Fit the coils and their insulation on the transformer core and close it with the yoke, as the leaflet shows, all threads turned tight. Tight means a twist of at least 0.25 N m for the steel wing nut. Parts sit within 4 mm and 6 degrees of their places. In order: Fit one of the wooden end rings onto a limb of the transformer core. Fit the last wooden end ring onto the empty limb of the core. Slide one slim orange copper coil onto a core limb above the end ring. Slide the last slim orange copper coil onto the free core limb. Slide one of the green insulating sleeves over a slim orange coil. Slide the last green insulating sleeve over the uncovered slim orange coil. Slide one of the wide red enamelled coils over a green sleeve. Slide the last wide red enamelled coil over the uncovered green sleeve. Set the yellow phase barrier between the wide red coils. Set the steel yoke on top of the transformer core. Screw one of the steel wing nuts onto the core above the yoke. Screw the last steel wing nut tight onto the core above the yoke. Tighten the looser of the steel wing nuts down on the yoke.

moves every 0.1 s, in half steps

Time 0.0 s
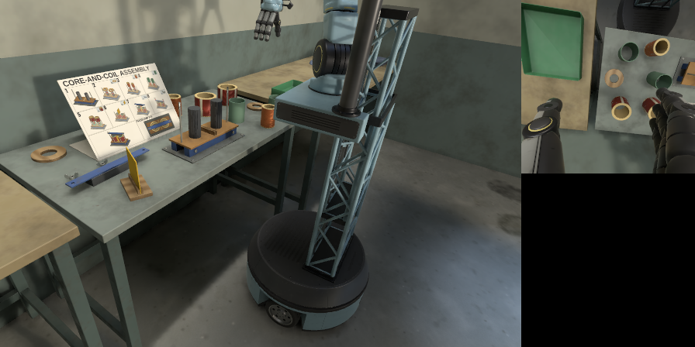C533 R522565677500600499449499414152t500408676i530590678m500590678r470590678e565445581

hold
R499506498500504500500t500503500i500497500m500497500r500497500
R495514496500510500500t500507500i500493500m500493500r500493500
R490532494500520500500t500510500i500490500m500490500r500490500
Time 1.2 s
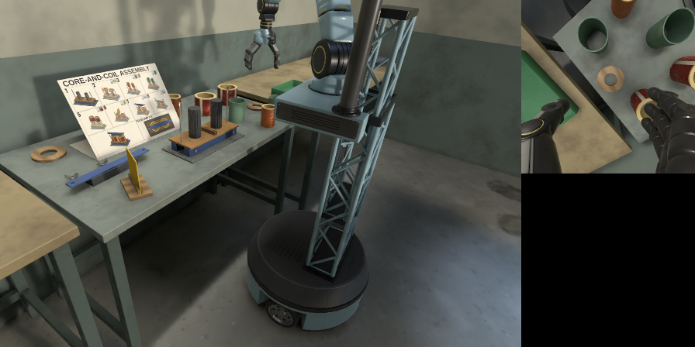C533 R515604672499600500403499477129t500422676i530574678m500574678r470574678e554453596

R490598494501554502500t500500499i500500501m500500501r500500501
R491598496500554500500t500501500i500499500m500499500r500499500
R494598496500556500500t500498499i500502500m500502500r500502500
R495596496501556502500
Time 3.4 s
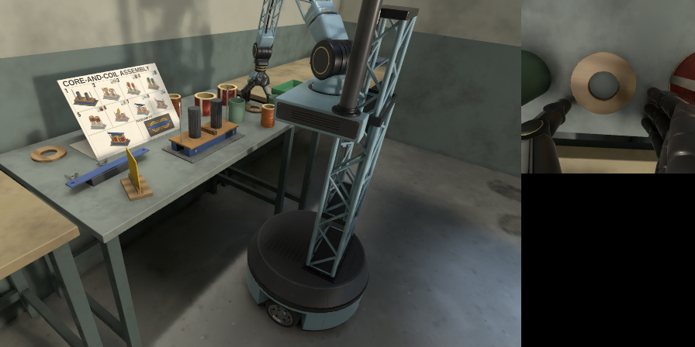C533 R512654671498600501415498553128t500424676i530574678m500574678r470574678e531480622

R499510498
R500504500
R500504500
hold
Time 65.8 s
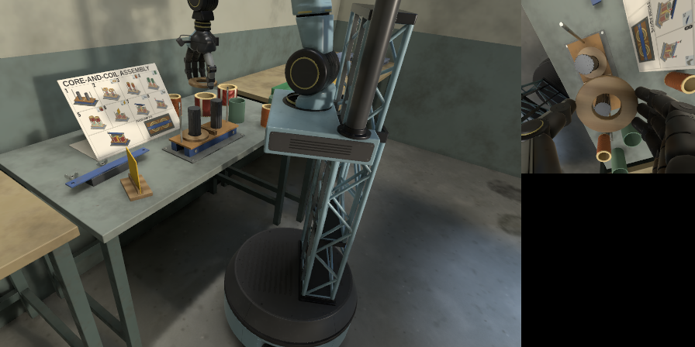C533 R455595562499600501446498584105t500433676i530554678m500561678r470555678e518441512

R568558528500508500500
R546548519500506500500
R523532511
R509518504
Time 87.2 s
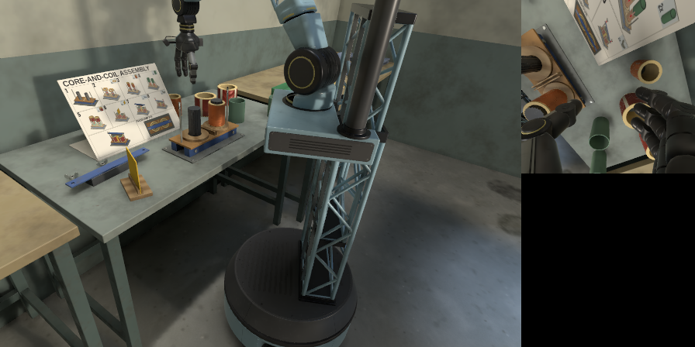C533 R432603601501600500457500590089t500443676i530554678m500556678r470555678e493457537

R421532579
R424540575501504502500e447566563
R430554570501504502500e448570560
R441562560501506502500
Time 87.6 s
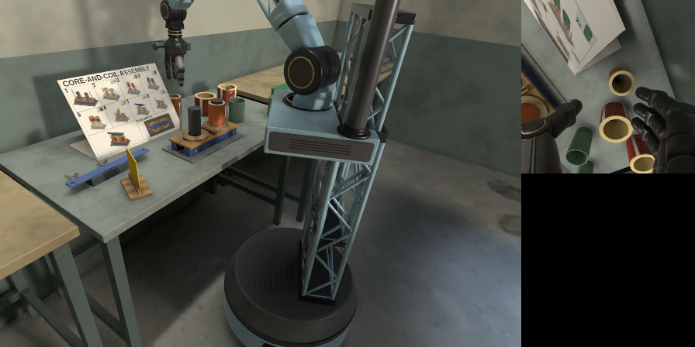C533 R415613618501600500461501592089t500443676i530554678m500556678r470555678e480471550

R453564544
R468560530502502504500
R486542516502502504500
R496524506
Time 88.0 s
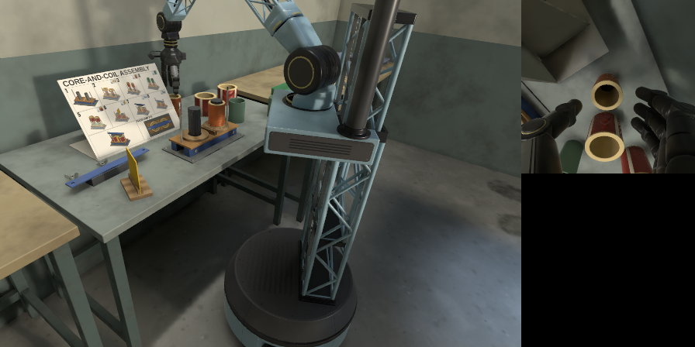C533 R409624624500600500463500593089t500443676i530554678m500556678r470555678e473483558

R500510500
R500506500
hold
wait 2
R499502498
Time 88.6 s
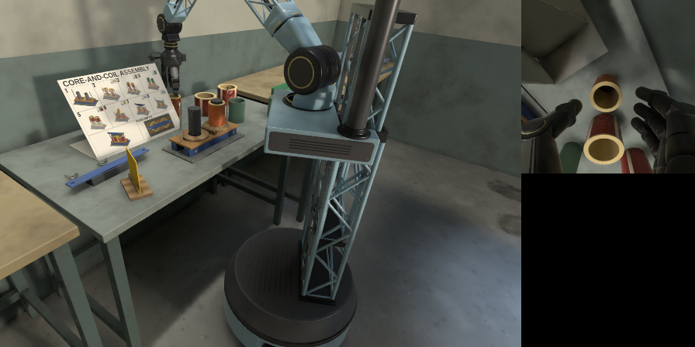C533 R409625624500600500463500593089t500443676i530554678m500556678r470555678e472483558

R498508496
R497518495
R497528495
R498540496
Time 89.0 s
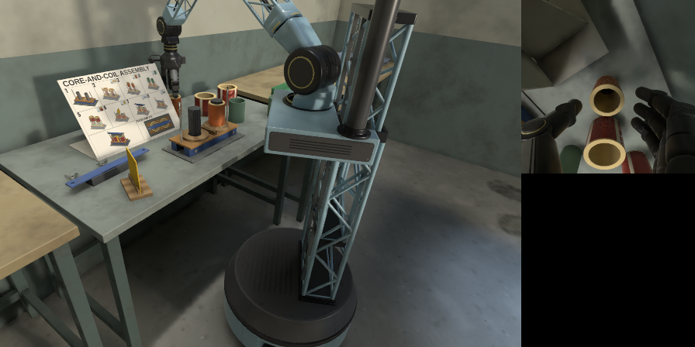C533 R408629623500600500463500593089t500443676i530554678m500556678r470555678e471485559

R499546498
R500544500
R500536500
R500524500
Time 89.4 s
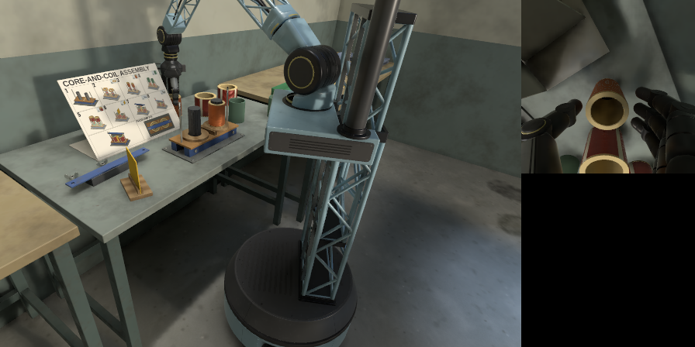C533 R408638623500600500463500593089t500443676i530554678m500556678r470555678e468490561

R500512500
hold
R502500499
hold
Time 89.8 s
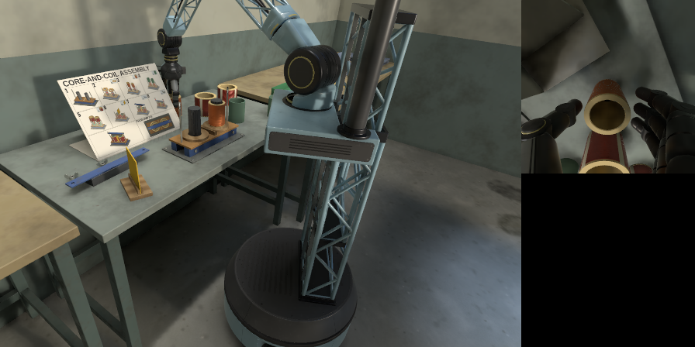C533 R408640623500600500463500593089t500443676i530554678m500556678r470555678e468491561

hold
R500500500
hold
Rt500502500i500498500m500498500r500498500
Rt500506500i500494500m500494500r500494500
Rt500509500i500491500m500491500r500491500
Rt500511500i500489500m500489500r500489500
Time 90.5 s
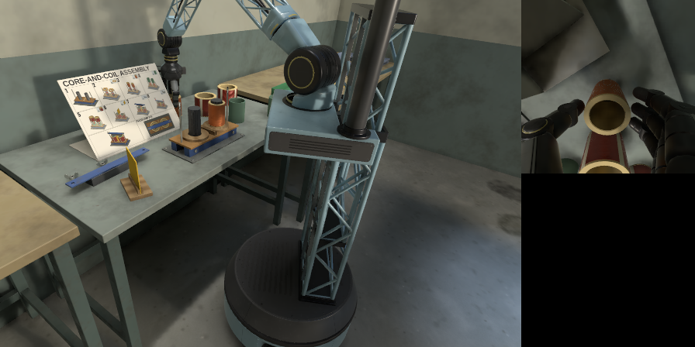C533 R408640623500600500463500593078t500448676i530548678m500549678r470548678e468491561

Rt500512500i500488500m500489500r500488500
Rt500507500i500495500m500494500r500495500
Rt500504500i500499500m500499500r500499500
Rt500511498i500498499m500496499r500498499
Rt500520496i500493499m500491499r500493499
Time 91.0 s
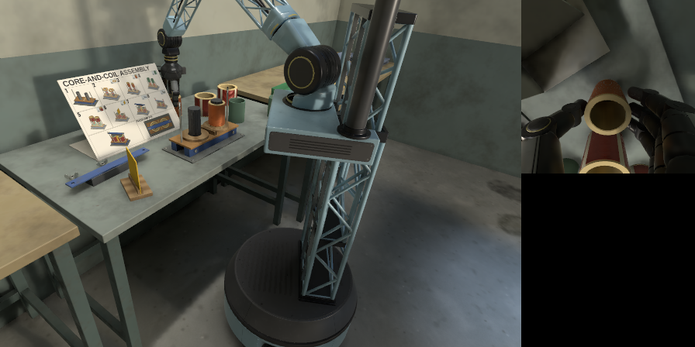C533 R408640623500600500463500593067t500453676i530541678m500544678r470541678e468491561

Rt500521496m500490499
Rt500522495i500490499m500485498r500490499
R498494501t500521496i500492499m500480497r500491499
R498486501m500479497
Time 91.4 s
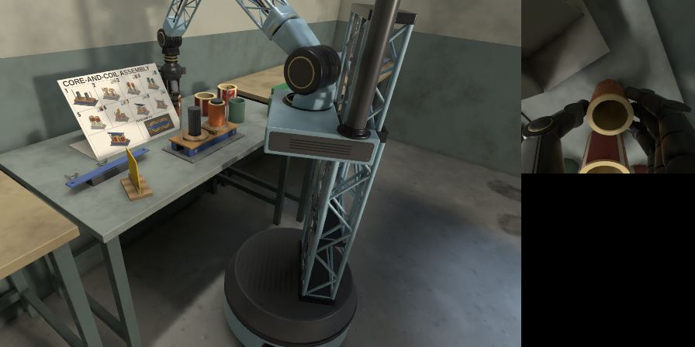C533 R408640623500600500463500593065t500458675i530534677m500546678r470535677e468491561

R500470500
R500448500
R501424497i500495499r500493499
R504402494
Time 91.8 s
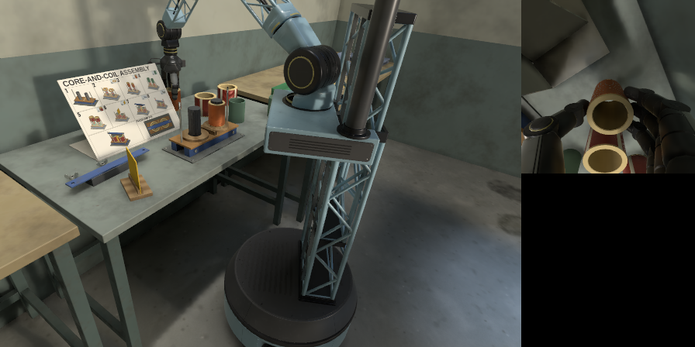C533 R408629623500600500463500593065t500458676i530534677m500546679r470535677e470486559

R507386487500498500500t500519496m500480497r500494499
R511376481500496500500
R514378470499496498500t500518496i500496499m500481497
R517380462499496498500
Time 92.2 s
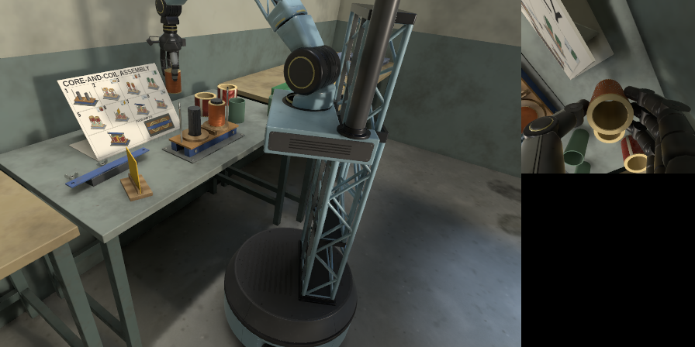C533 R411605618500600500461500592065t500458676i530534677m500546679r470535678e478473550

R522384451
R527390439500496500500
R534402426
R539414415499496498500
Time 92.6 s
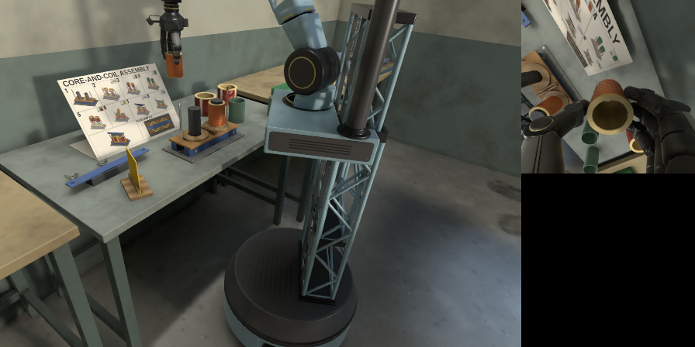C533 R417584605499600501459499591065t500458676i530534677m500546679r470535678e490458537

R544428406497496499500
R546442402497496499500
R550456396
R552470390499496498500
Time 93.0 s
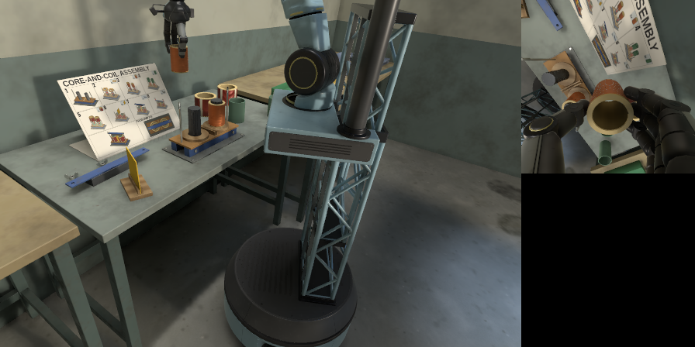C533 R427573584499600500457499590065t500458676i530534677m500546679r470535678e504447522

R552484386
R553494388499496498500
R552508390
R551520393499496498500
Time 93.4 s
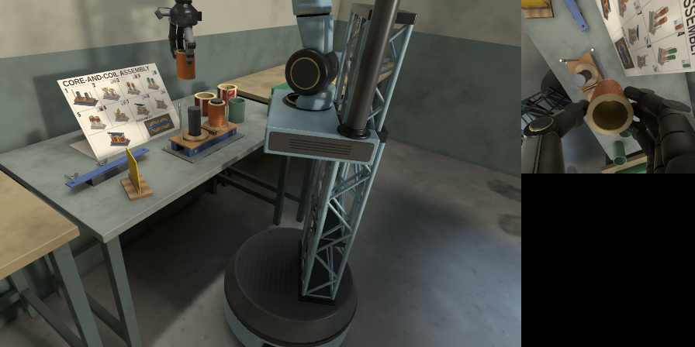C533 R437575560500600501454499589065t500458676i530534677m500546679r470535678e518441509

R547536399
R542548411498496501500
R532554432
R523552452
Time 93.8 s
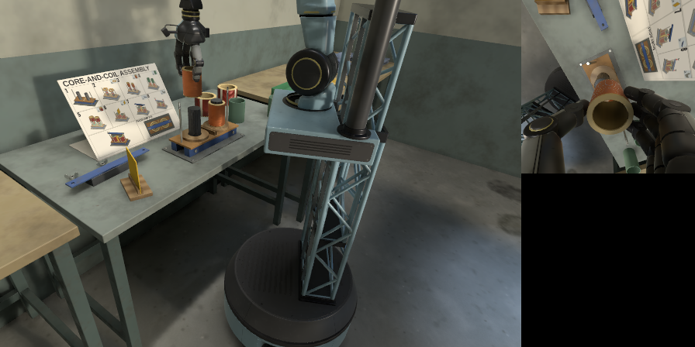C533 R445586543499600501452499588065t500458676i530534677m500546679r470535678e524439504

R512538471499498498500
R505520488
R501504497
R502498499
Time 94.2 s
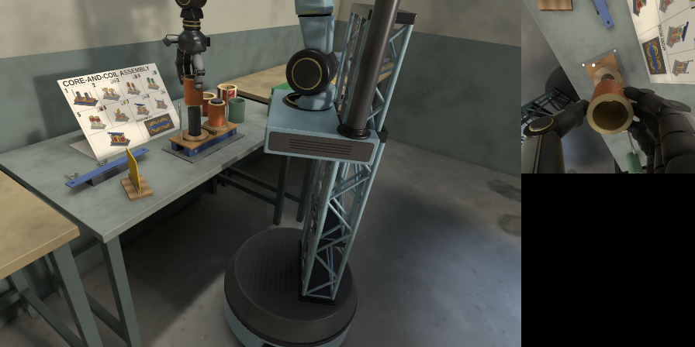C533 R446591540500600500451500587065t500458676i530534677m500546679r470535678e521440505

hold
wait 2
R502496499
R502498499501500502500
R504504498
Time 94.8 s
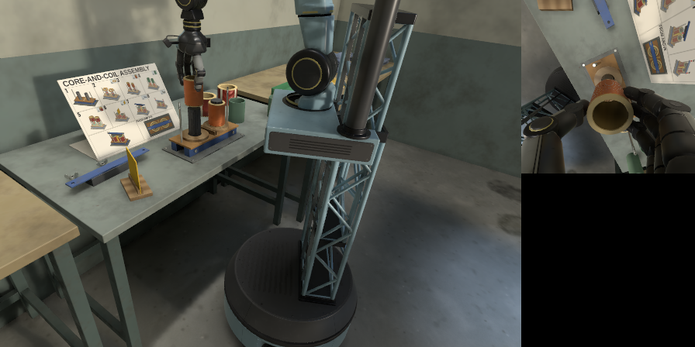C533 R447592540500600501451499587065t500458676i530534677m500546679r470535678e521440505

R504510498501500502500
R503520496
R501528497
R502538499
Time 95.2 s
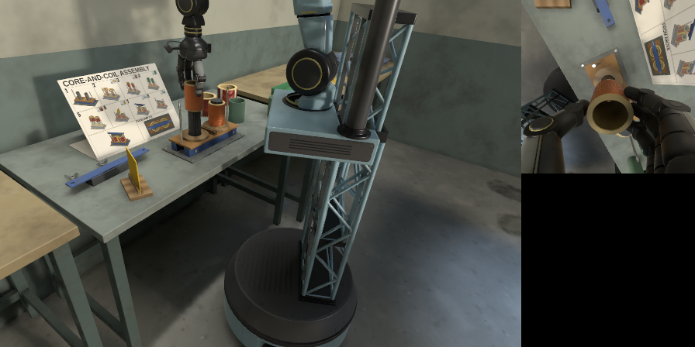C533 R447597539499600501451499587065t500458676i530534677m500546679r470535678e517440506

R500546500
R502556499e454518528
R500562500e447520532
R501562502e443524529
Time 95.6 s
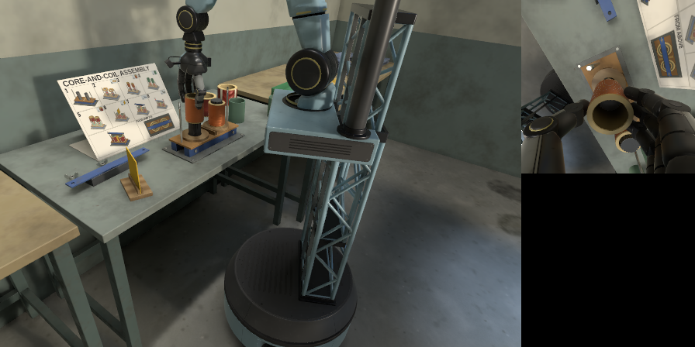C533 R447610539499600501451499587065t500458676i530534677m500546679r470535678e506444512

R500556500e447524523
R502544499e460524518
R502532499e471520513
R502516499e483512506
